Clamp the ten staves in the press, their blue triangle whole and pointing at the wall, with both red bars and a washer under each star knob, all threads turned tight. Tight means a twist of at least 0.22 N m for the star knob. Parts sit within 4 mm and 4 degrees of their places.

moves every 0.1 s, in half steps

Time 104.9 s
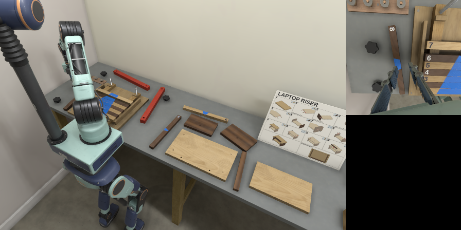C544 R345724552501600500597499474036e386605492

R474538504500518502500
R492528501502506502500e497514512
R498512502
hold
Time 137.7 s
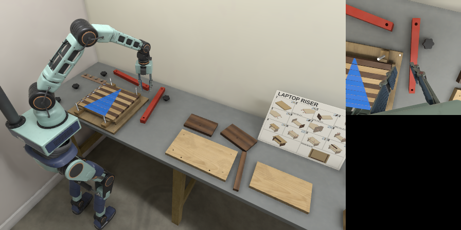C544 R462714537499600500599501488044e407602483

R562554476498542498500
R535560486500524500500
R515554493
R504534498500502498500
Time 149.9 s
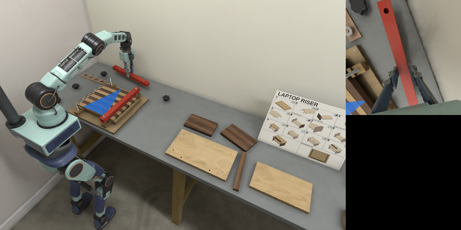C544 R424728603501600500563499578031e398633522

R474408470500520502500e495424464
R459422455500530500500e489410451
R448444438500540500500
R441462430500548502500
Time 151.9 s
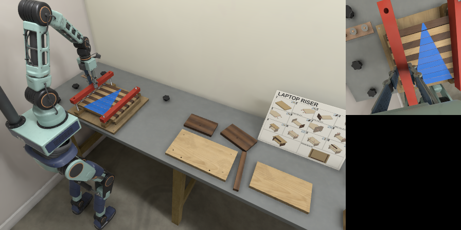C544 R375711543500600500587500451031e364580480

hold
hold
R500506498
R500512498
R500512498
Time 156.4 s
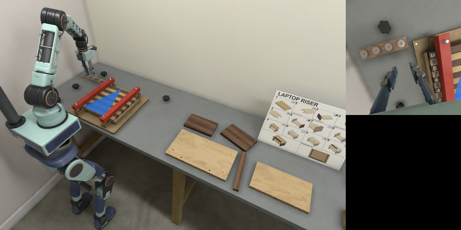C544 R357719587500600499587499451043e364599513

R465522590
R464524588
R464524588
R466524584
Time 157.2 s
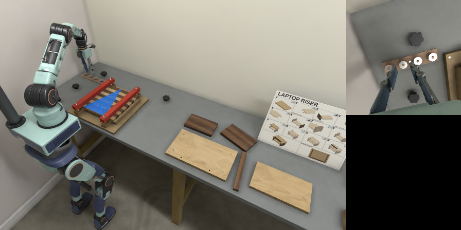C544 R346729613500600499587499451043e356624533

hold
hold
hold
R500518500
R500536500
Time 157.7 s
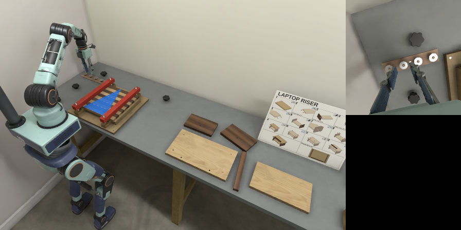C544 R346731613500600500587500451043e356625534

R500540500
R500532500
R498518500
hold
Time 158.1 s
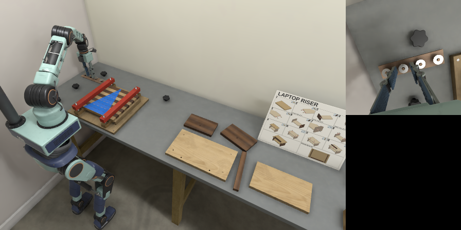C544 R346738613500600500587500451043e356628535

hold
R500500500500500500477
hold
hold
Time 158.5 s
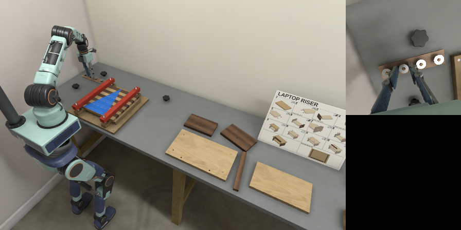C544 R346738613500600500587500451035e356628535

hold
hold
hold
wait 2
R504472498
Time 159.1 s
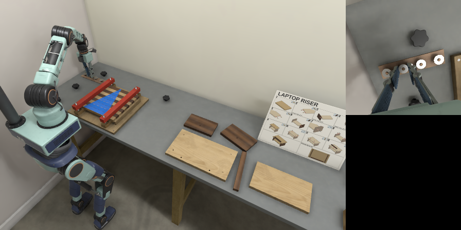C544 R346738613500600500587500451029e356628535

R513444493
R530428480500502500500
R551430466500504500500
R567442455500506500500e543442457
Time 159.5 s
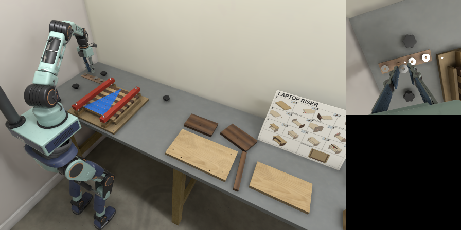C544 R352724609500600501586500449029e360617529

R578456447498506502500e547450455
R582470446498506500500e541456457
R584476446498506500500e537460459
R582480444498506500500
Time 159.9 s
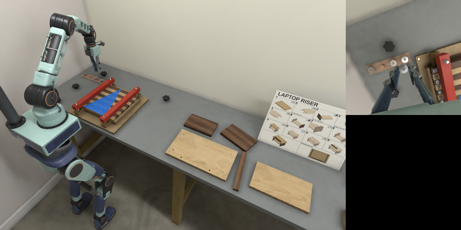C544 R370717598500600501584500445029e369606519

R584480444498506500500
R586478444498508500500
R584478444498508500500
R582480444500506500500
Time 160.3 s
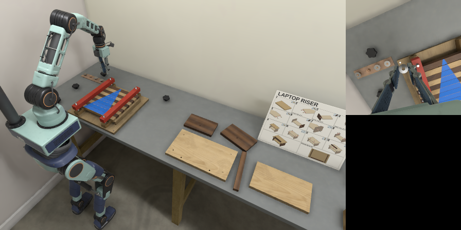C544 R388712586500600500581500441029e376599510

R584480442500506500500
R584478444498506500500
R584478444498508500500
R582480444500508500500
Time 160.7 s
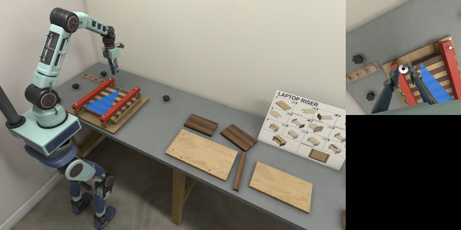C544 R404708575500600500578500438029e381595500

R582480444500506500500
R584478444498506500500
R586478446498506498500
R582486446500506498500
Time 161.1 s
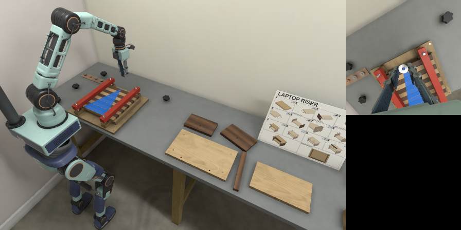C544 R425703561500600500575500433029e386593493

R580496446500506500500
R570522453498506500500e537512485
R553548466498504500500e538520497
R532560480500502498500
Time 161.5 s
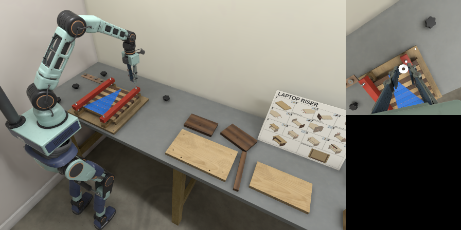C544 R439705552500600500572500431029e394595490

R513554493
R502534498
R500514500
hold
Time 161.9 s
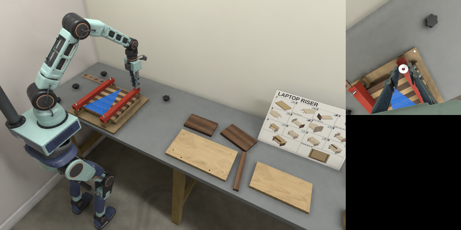C544 R442715550500600500572500430029e396598492

hold
hold
R500502500
R500504500
R500508502
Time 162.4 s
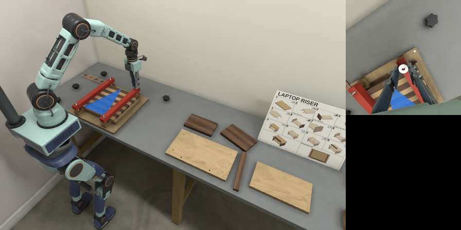C544 R442715550500600500572500430029e396598492

R500510502
R500508500
R500508500
R500508500
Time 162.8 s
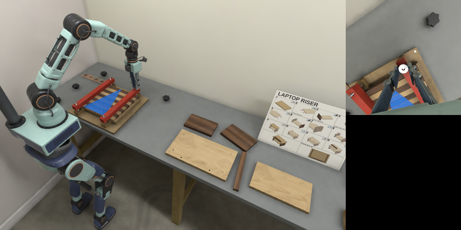C544 R442718550501600500572500430029e397599492

R500510500
R500510500
R500506500500500502500
R500500500500500500500
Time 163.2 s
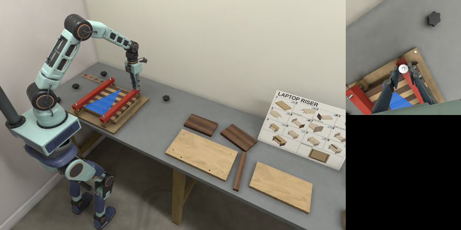C544 R442719550500600500572500430029e397600493

hold
hold
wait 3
R500500500500500500510
R500500500500500502509
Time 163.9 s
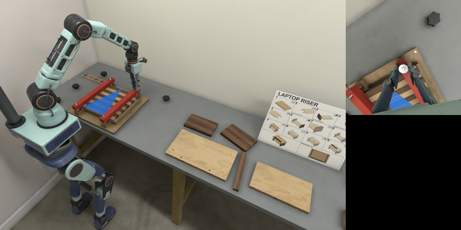C544 R442719550501600500572500430030e397599493

hold
hold
hold
hold
R492474505
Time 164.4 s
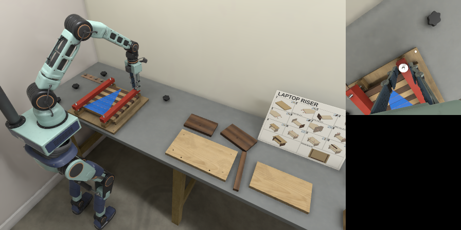C544 R442719550500600500572500430038e398600493

R479450515500500500504
R454448533500496500500
R430464549498494500500
R418482558498492500500
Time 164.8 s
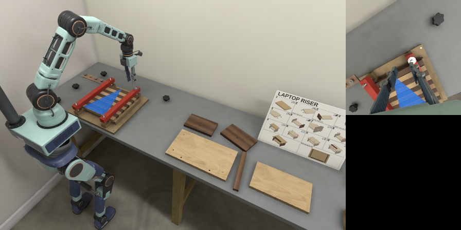C544 R433709557500600500573500432042e391595493

R413496560500492500500
R413504560500492500500
R413506562500492500500
R411506562500492502500
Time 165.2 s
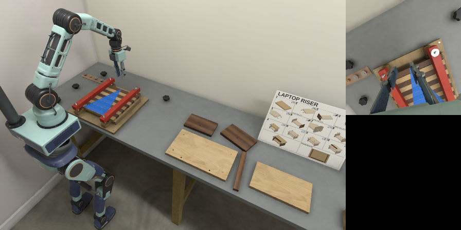C544 R413709570500600499577499437042e384596500

R414508558500494502500
R413508560502494500500
R413506562502492500500
R411504562502492500500
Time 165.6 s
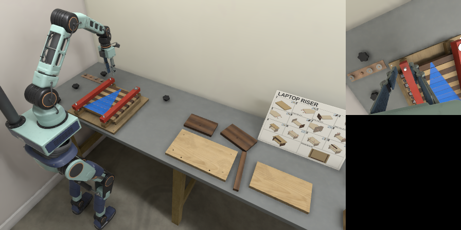C544 R396711581500600500580500440042e377599508

R414506558500492500500
R411506560500492500500
R413508560502492500500
R413514560502492500500e473536542
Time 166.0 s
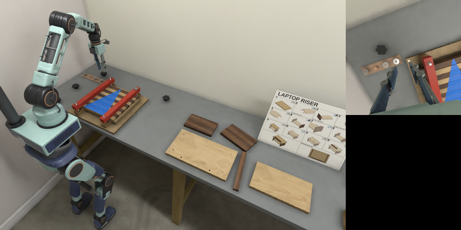C544 R375712596500600499584500446042e370604517

R418522556500494500500
R432542547500494502500
R449560534502496502500
R474564520502498500500
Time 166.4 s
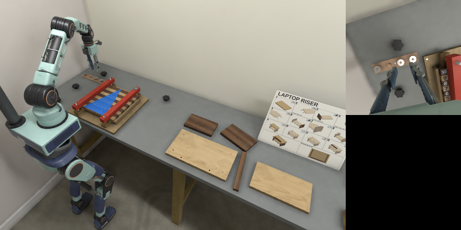C544 R360721606500600499586500449042e364615527

R489556507502498500500
R498534502
R502512500
R502502500
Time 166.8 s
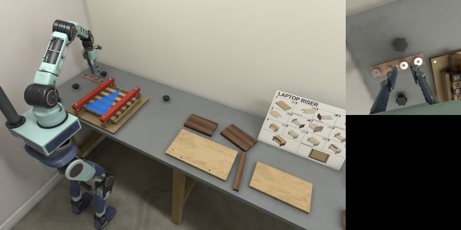C544 R358729607500600500587500450042e364619529

hold
hold
hold
R498518498
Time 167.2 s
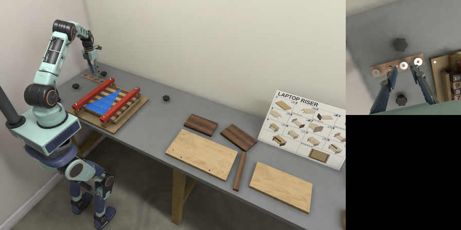C544 R358729607499600500587500450042e364618529

R496536494
R496542496
R498532498
R500518500
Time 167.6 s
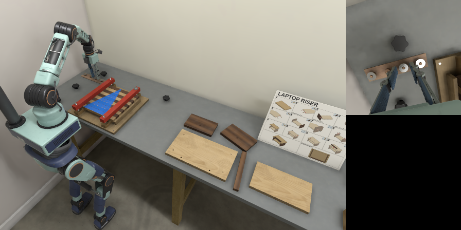C544 R358737606500600500587500450042e364622531

R500506500
hold
R500500500500500500477
R500500500
hold
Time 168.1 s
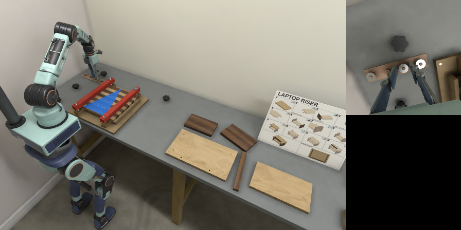C544 R358737606500600500587500450036e364622531

hold
hold
hold
hold
hold
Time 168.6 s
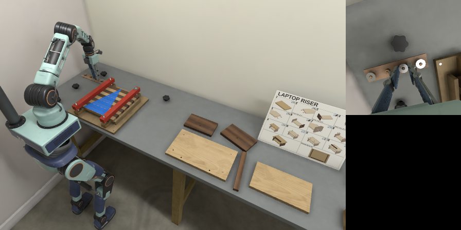C544 R358737606500600500587500450029e364622531

R504472496
R515444489
R536432471
R557440454
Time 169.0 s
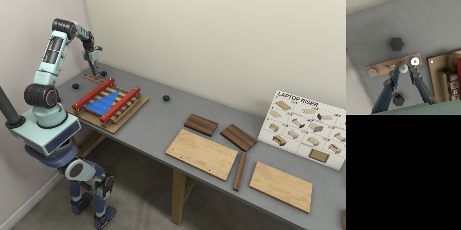C544 R362728603500600500587500450029e365615527

R570446445
R574450441
R577454439
R577456437
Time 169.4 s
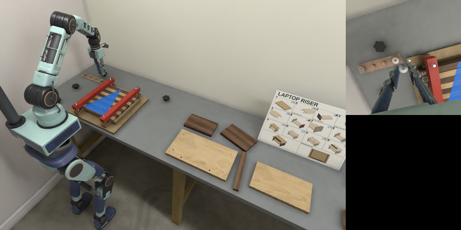C544 R378717591500600501587501450029e373603514

R577458439
R572464443
R553494458
R530524476
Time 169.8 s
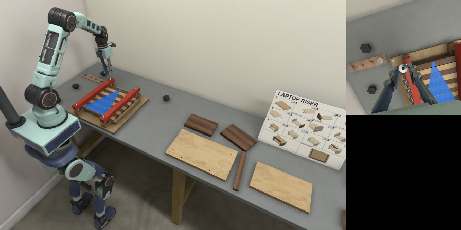C544 R392710579499600501587501450029e377596505

R515528489
R504514498
R500504500
hold
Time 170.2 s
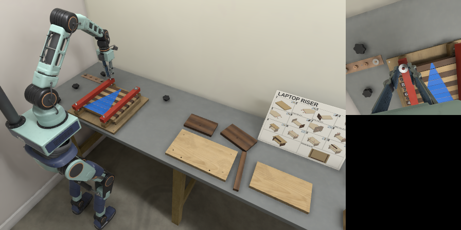C544 R394714578500600500587500450029e378597505

hold
hold
R500502500
R500506498
R498510498e508502501
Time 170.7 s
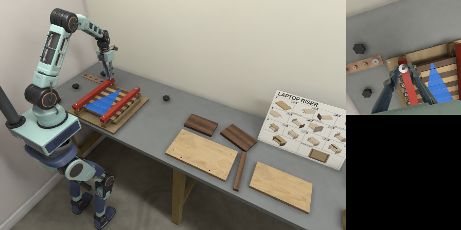C544 R394715578500600500587500450029e378597506

R498512498
R500512500
R500510500
R500510500
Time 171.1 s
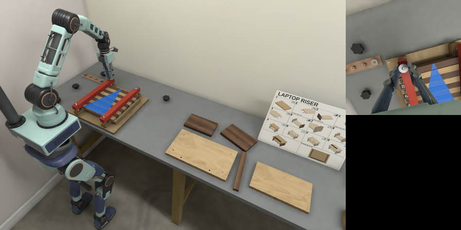C544 R394718577500600500587500450029e380598506

R500510500
R500508500
hold
hold
hold
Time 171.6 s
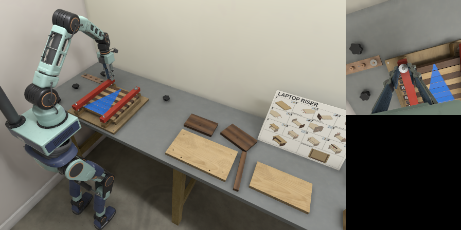C544 R394719577500600500587500450029e380599507

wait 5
R500500500500500500510
R500500500500500500509
hold
hold
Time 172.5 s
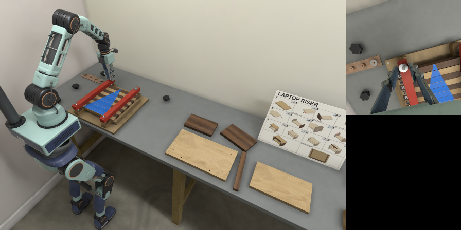C544 R394719577500600500587500450038e380599507

hold
hold
R491474507500494500500
R479454517500484500504
R451458535500464500500
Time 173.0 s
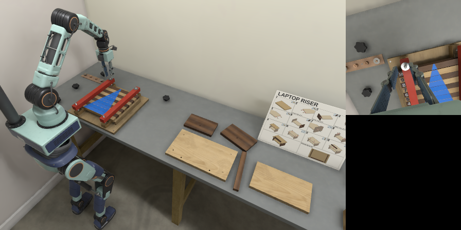C544 R392714579500600500589500455038e379597506

R428482551500446500500
R415504560500438500500
R417518560500438500500
R420524558500438500500
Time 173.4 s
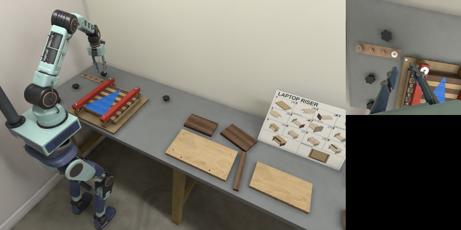C544 R375713591500600500600500498042e375602513

R418526558500438500500
R415524560500436500500
R417524560502436500500
R419526560502438500500
